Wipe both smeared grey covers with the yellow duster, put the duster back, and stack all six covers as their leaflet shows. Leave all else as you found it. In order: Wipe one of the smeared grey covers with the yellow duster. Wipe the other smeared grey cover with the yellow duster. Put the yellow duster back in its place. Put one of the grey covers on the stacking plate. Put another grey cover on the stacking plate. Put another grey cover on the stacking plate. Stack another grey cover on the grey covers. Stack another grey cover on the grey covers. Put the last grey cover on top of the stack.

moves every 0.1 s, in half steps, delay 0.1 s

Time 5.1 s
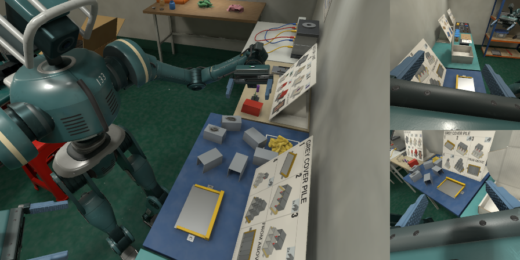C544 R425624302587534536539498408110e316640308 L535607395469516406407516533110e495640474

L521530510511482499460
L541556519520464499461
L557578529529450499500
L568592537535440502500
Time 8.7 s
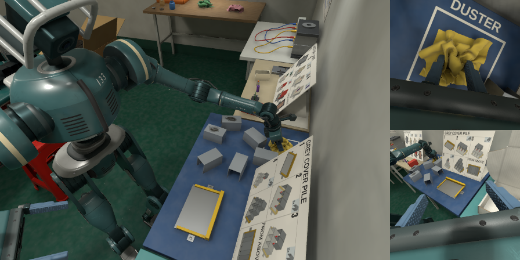C544 R425624302587534536539498408110e316640308 L591702426542591493485500401035e498645457

L502502499500500500490
L500502500500500500490
L500504500500500500490
L502504499500500500491
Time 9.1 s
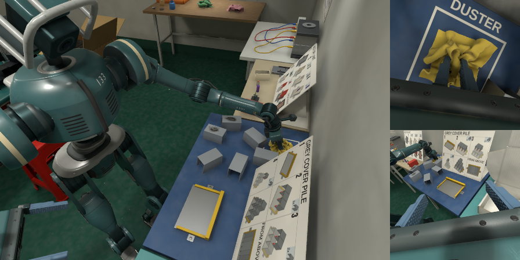C544 R425624302587534536539498408110e316640308 L592703426542591493485500401015e499645456

L502502499500500500493
L500500500500500500495
hold
hold
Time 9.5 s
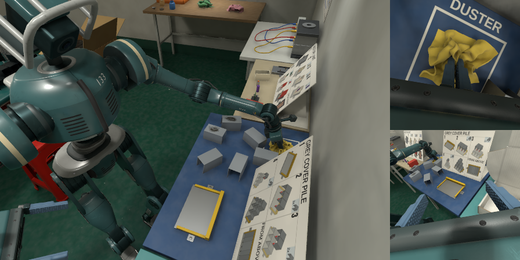C544 R425624302587534536539498408110e316640308 L592703426542591493485500401004e499645456

hold
hold
L501500502500500500490
hold
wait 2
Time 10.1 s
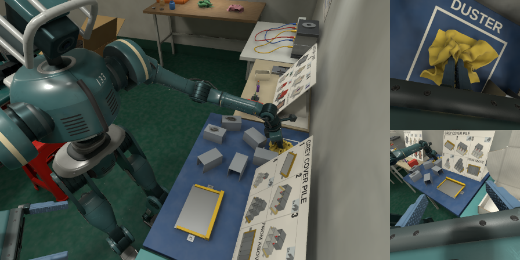C544 R425624302587534536539498408110e316640308 L592703426542591493485500401004e499645456

hold
L500488500
L500472500
L501446502
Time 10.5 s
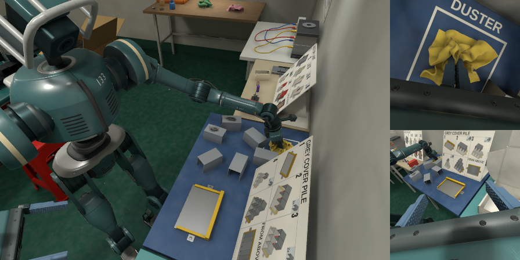C544 R425624302587534536539498408110e316640308 L592702426542591493485500401004e499645456

L498426501
L488420504499502498500e498488530
L473428509500504496500
L448452517499508494500
